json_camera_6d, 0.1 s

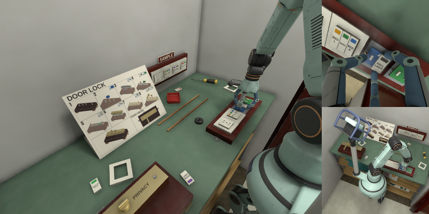R 440 -11 785, -1 84 54, 69 -38 62, 49, tips 0 -30 145, 32 14 146, -30 14 146. Base. Camera 547, -6 -80 -60
{"arm": {"position": [0.440, -0.011, 0.785], "rotation": [-0.725, -0.379, 0.576, 0.689, -0.382, 0.616], "gripper": 0.049, "thumb": [0.000, -0.030, 0.145], "index": [0.032, 0.014, 0.146], "middle": [-0.030, 0.014, 0.146]}, "base": [0.000, 0.000, 0.000]}

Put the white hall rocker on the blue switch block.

{"arm": {"position": [0.439, -0.009, 0.785], "rotation": [-0.725, -0.378, 0.576, 0.689, -0.381, 0.616], "gripper": 0.053, "thumb": [0.000, -0.037, 0.146], "index": [0.031, 0.018, 0.146], "middle": [-0.031, 0.018, 0.146]}, "base": [0.000, 0.000, 0.000]}
